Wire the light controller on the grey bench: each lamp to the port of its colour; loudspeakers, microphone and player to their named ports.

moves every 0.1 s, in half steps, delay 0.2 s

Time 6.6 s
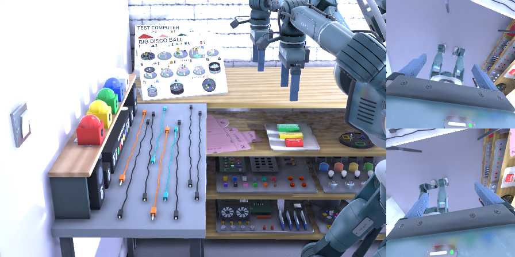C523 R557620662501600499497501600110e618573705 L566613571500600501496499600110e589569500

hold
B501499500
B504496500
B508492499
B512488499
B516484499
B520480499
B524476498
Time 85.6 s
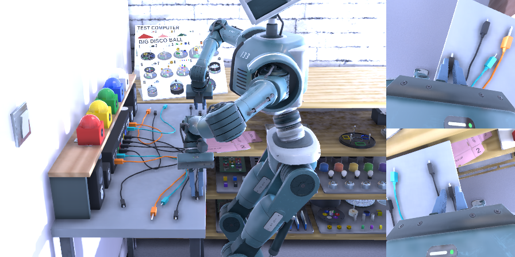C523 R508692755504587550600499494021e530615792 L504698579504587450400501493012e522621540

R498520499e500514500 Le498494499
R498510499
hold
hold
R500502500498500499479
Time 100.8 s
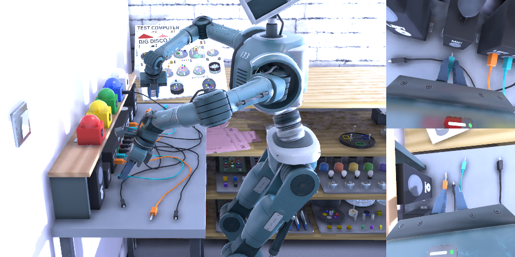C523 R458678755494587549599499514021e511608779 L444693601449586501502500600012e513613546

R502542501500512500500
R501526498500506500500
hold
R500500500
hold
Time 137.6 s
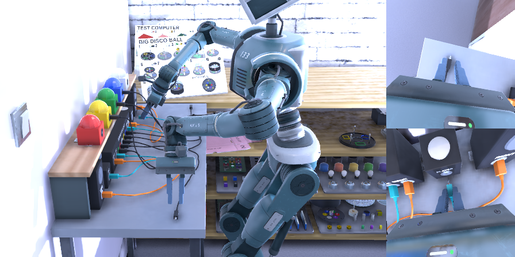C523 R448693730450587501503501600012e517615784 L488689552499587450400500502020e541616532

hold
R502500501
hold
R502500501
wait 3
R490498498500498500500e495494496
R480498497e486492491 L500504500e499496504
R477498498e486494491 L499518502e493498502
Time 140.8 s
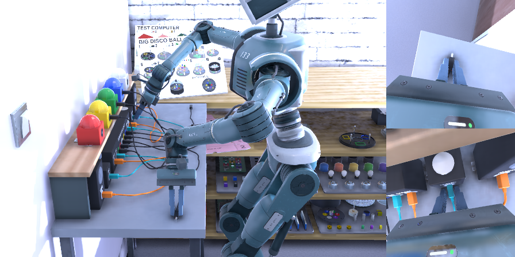C523 R441692730450586500502502600021e513614782 L488699553499587451400501503012e538618533

R554438522500524500500 L483436528499530502500
R560440528500534500500 L478440530498534499500
R561444533501538498500 L473448533498536499500
R562446535501538498500e538480518 L470452536500538500500
R562446535500540500500 L471452534500538500500
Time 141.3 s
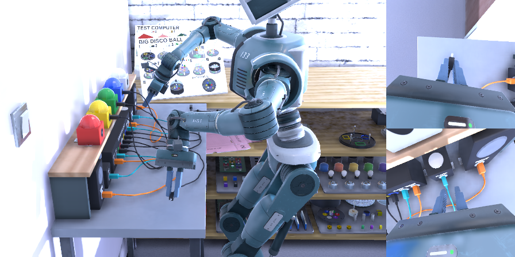C523 R452679734450586507517501598021e522610788 L485685558488587452403500525012e541616532

R562448533500540500500 L471450534500538500500
R562450533501540498500 L470452536500538500500
R562452535501540498500 L469454538500540500500
R560456534501540498500 L471454539500540500500e492478505
R557466536500540500500 L471458540500538500500e490480503
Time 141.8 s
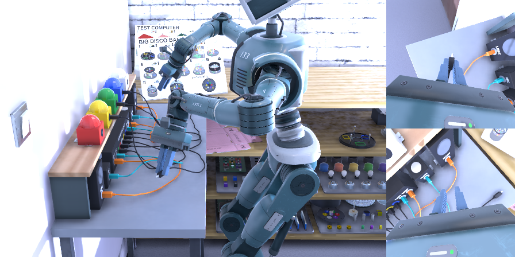C523 R467666742456587523548501588021e533607792 L478673567473587458416500554012e540613532

R554478539500540500500 L468462542500538500500e488482504
R550492539501540498500 L467466543500538500500e482486508
R545504540501540498500 L467468545499538502500e482486508
R540520542501538498500 L465472549500538500500
R538532543500538500500 L463476550502538501500
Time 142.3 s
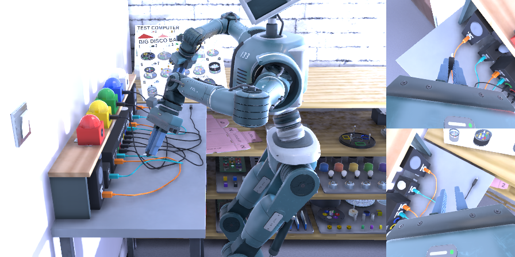C523 R482656752467587538576501565021e541607795 L469661578460587471442500581012e536608534

R532548546500538500500 L462480552502538501500
R530560547500538500500 L462484552499536502500
R526564546500538500500 L466486547500532500500
R524566545501538498500 L471488540500528500500
R521570537501534498500 L472494530500524500500
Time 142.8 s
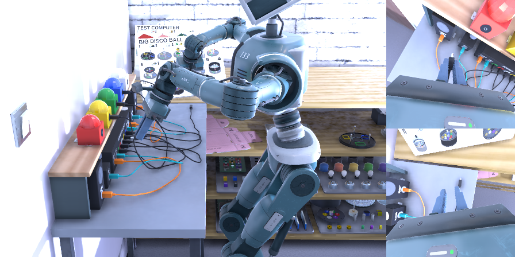C523 R493667766485587547595500530021e548614798 L458654593451586489477500597012e529605537

R516570527500528500500 L472502524500522500500
R509560516500520500500 L469510516500518500500
R502546505500512500500 L468514507499512502500e487498508
R501528498 L478510501500506500500
hold
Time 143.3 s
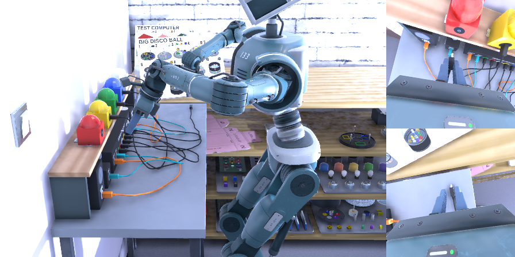C523 R498685774501587550600499501021e549617798 L450653601450587500500500600012e523604541

L500500500
hold
hold
L487500502
L476498502
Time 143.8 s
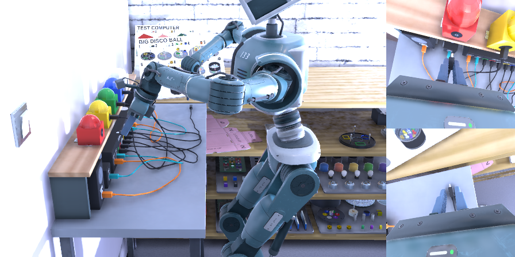C523 R498688774502587550600498499021e547617798 L447655601450587501502500600012e522603541

L470498502501500503500
L470500502
L472500501
R500502500 L474500501
R497518501499500502500 L478500501
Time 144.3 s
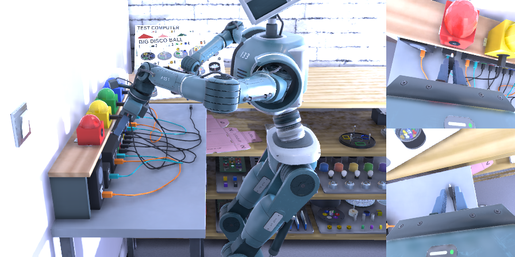C523 R498688774502587550600498499021e547617798 L442655601449586502502499600012e519603544

R497536501 L483500500
R498540499 L483498500
R498534499 L480500501
R498526499 L477498500
R498520499 L474498501
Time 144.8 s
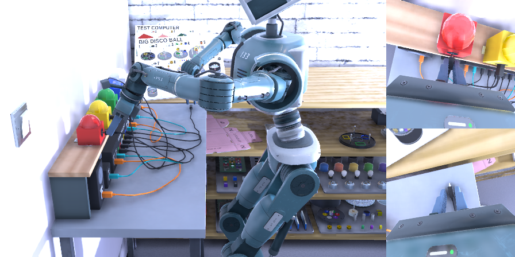C523 R498694774501587550600499499021e545618797 L435655601449586502502499600012e515603546

R498512499 L474498501
hold
hold
R497502501498500499479
hold
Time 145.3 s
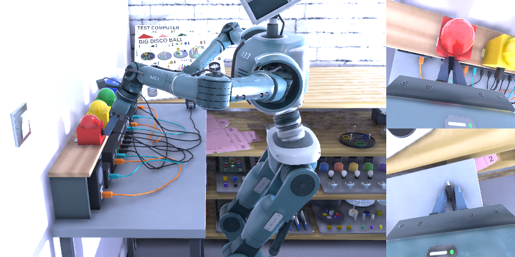C523 R498698774501587550600500499021e543618797 L433655601451587501502500600012e513603547

R496502501500500500500
hold
hold
hold
hold
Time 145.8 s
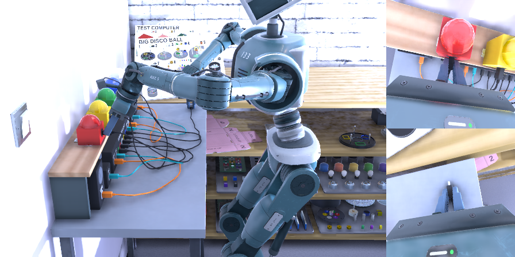C523 R498698774501587549600500499012e544618797 L433655601451587501502500600012e513603547

hold
R496504501
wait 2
R496504501 L489500500e503496499
L496500501501500504510e505494498
R496504501 L497500501501502504509
hold
L500500500500500500500
R498500499500498500500 L502496501
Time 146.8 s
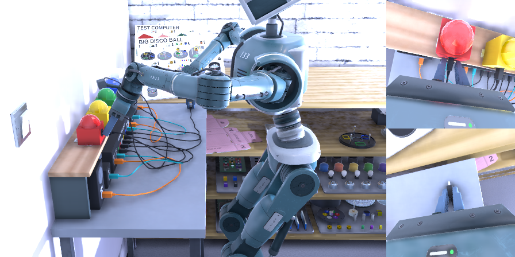C523 R498698774501587549600499499012e543618797 L433655601449586502503499600022e514602547

R498484495500494500500 L510482502
R497462490500488500500 L523466500
R494446481500480500500 L546458497
R487442470500472500500 L563460497500500500504
R480448461500466500500 L578468496
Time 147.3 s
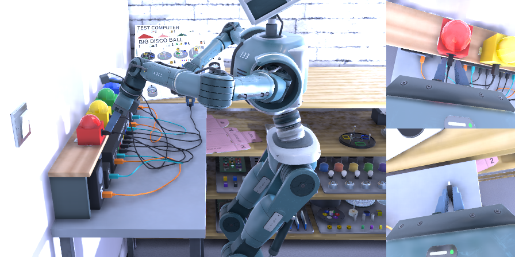C523 R497693772498587549600499506012e545618797 L437650601449586502503500600021e516601546

R475456457500464500500 L586476497498498499500e549494471
R474458454502464501500 L579480499
R473458456502462501500 L562484499
R471460458500462500500 L546488497
R468460459500462500500 L535492498501500498500
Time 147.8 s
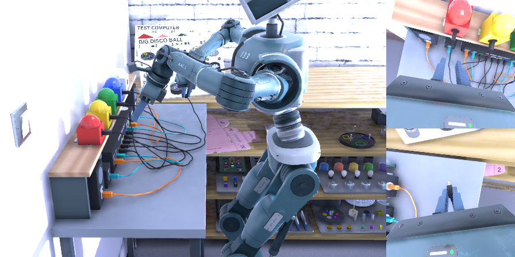C523 R492681763483587546594500534012e543616797 L456642601449586501502500600025e527600539

R464462457500462500500 L523504500
R462464459500462500500 L515514499
R459466462500462500500 L506512500
R456466463500462500500
R453466464500462500500
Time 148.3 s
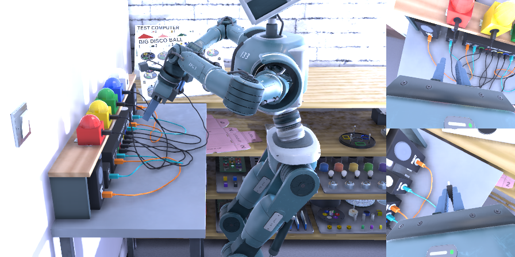C523 R482669750466587536573500568012e538612795 L465642601450586501502500600025e532602537

R453468466500462500500 L500500500
R451470465500462500500
R451470465499462502500e484480490
R451470465499462502500
R452468468500462500500
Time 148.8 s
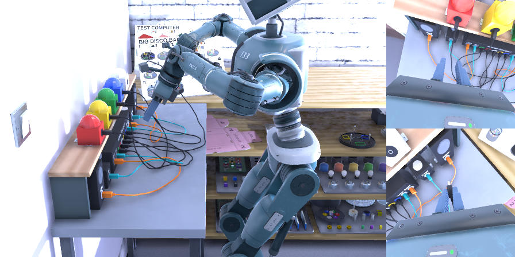C523 R470661741456587523547500588012e533608792 L465642601450586501502500600025e532602536

R458472470500466500500
R463478474500472500500
R465486479500476500500
R467496486500480500500
R465506492500484500500
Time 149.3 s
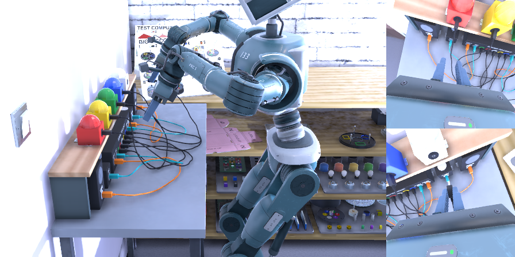C523 R457653732451587507514501599012e528604790 L465642601450586501502500600025e532602537

R465512496500486500500
R479510499
hold
hold
hold
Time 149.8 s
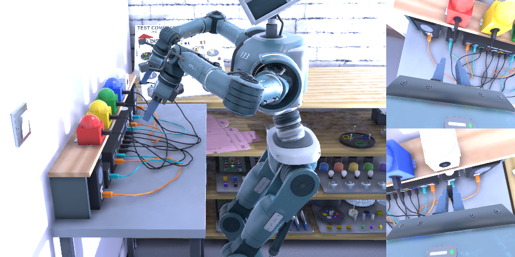C523 R450655730450587500502501600012e524604788 L465642601450586501502500600025e532602537

hold
hold
R502498501
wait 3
R490500498
R477498498
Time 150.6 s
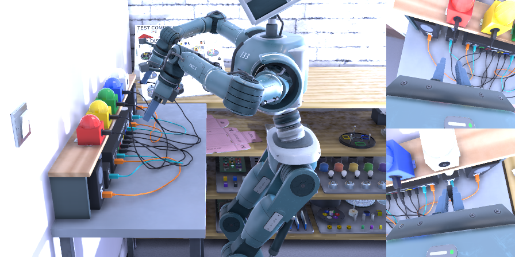C523 R450655730450587501503501600012e525604788 L465642601450586501502500600025e532602537

R470498500
R470500500499498502500
R472500501
R477500500
R481500500
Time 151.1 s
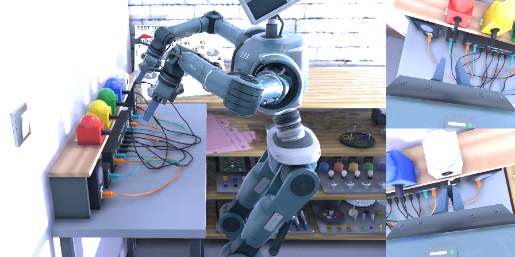C523 R444654730450586500502501600012e522604786 L465642601450586501502500600025e532602536

R485500501
R482498502
R481498500e490492492
R478498501e489488490
R474500501e490496492
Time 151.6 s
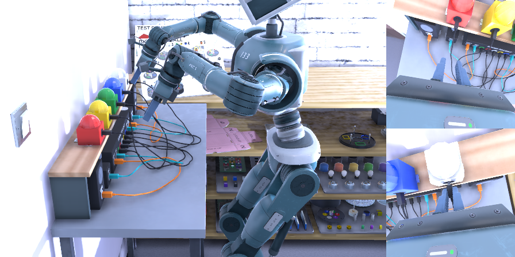C523 R439654730450586500502501600012e519604784 L465642601450586501502500600025e532602537

R478500501
hold
hold
R489500500
R496500499501500504510
R498500499501500504509
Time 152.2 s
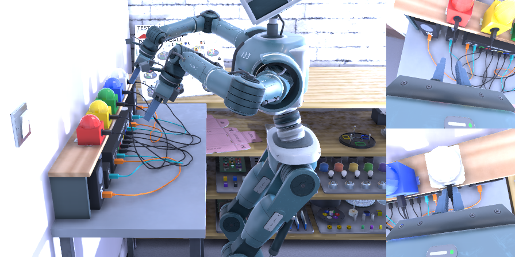C523 R437654730451587500502501600012e517603783 L465642601449586501502500600025e532602537

hold
hold
R504498501
R511482500
R523466500500500500503
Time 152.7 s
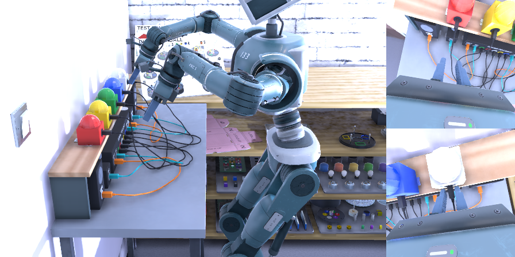C523 R437654730450586500502501600021e517603783 L465642601450586501502500600025e532602536

R543462499
R559466500500500500509
R575478499
R586486497500500500505
R593488495
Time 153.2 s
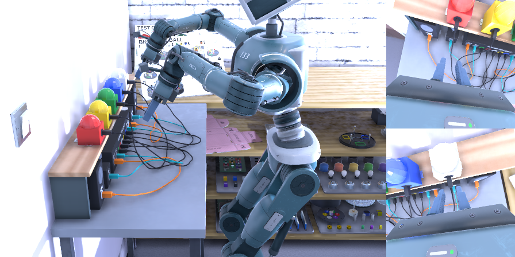C523 R446647730449586500502501600031e523602786 L465642601450586501502500600025e532602536

R592486497
R573484499e543500518
R549484499
R524490498
hold
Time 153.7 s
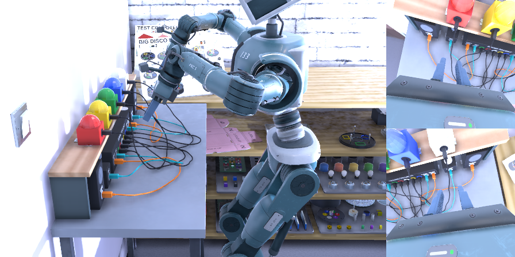C523 R469643730449586500502501600036e536603793 L465642601450586501502500600025e532602536

hold
hold
hold
hold
hold
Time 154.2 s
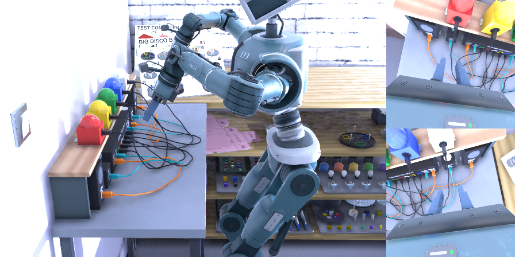C523 R472641729450586500502501600036e538603794 L465642601450586501502500600025e532602536

hold
hold
hold
hold
hold
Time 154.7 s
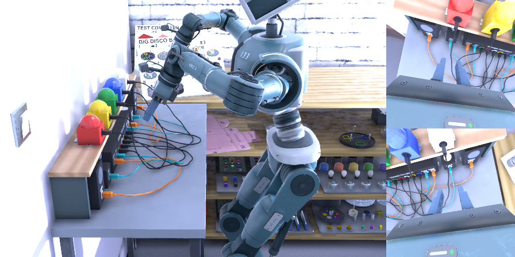C523 R472641729450586500502501600036e537603793 L465642601450586501502500600025e532602536

done
